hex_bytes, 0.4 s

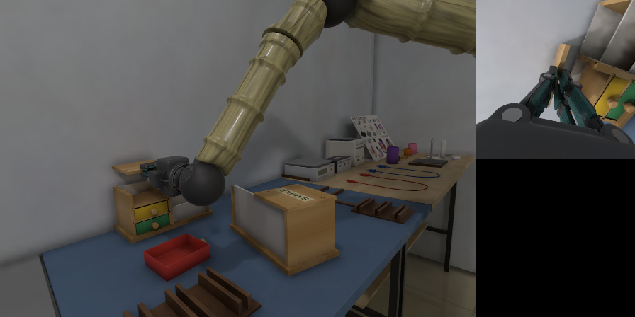R -228 125 646, -67 1 75, 1 100 0, 7. Base. Camera 306, -1 16 99, 100 5 0

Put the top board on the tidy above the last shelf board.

78D98080F81C800811FFF800800800
